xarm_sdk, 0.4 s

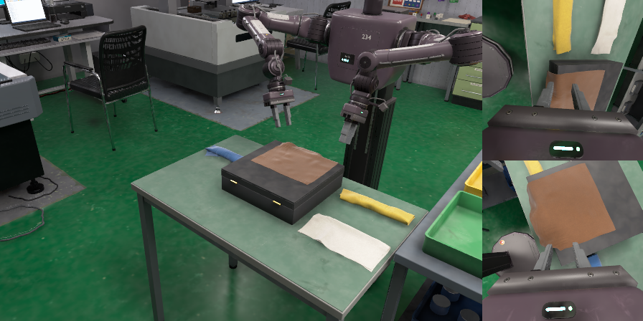R 466 -91 182, 19 43 -88, 95 -30 6, 39. L 419 146 175, 43 -1 -90, 90 -1 43, 36. Base. Camera 1622 733 797, -65 -58 -48, -67 74 1
right.set_servo_cartesian([466.3, -91.4, 182.0, 176.2, -27.9, 74.5])
right.set_gripper_position(304)
left.set_servo_cartesian([419.2, 145.9, 175.1, 154.8, 0.1, 89.4])
left.set_gripper_position(277)
base.move(0.0, 0.0, 0.0)

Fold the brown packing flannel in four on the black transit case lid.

right.set_servo_cartesian([473.4, -90.9, 181.0, 182.9, -24.4, 60.3])
left.set_servo_cartesian([419.2, 145.8, 175.1, 154.8, 0.0, 89.4])
